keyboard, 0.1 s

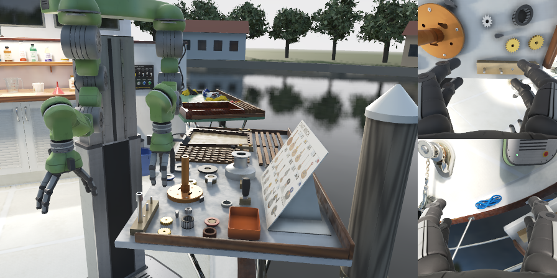R -401 442 866, 0 100 0, 67 0 74, 126, tips 18 -74 147, 18 74 147, -18 74 147, -18 -74 147. L -140 416 994, 1 100 2, -11 2 -99, 90, tips 18 55 147, 18 -51 147, -18 -51 147, -18 51 147. Base. Camera 549, 1 28 96, 100 -2 0

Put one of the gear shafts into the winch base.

L> a9 f14 s9 q4 x16 thumb 0 -3 0 index 0 3 0 middle 0 3 0 ring 0 -3 0
